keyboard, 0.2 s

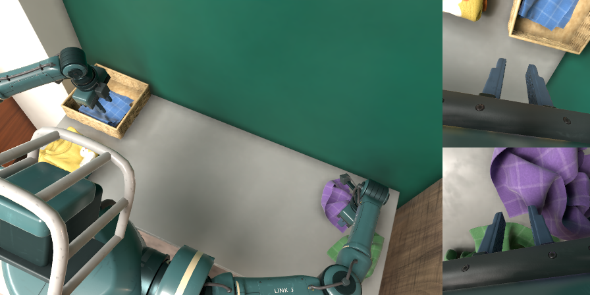R 441 1078 350, 0 100 -1, 78 0 63, 34. L -311 912 643, 12 99 11, 35 -14 93, 30. Base. Camera 1911, 4 88 48, 100 -5 0

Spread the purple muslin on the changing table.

R> d2 f17 s1 q3
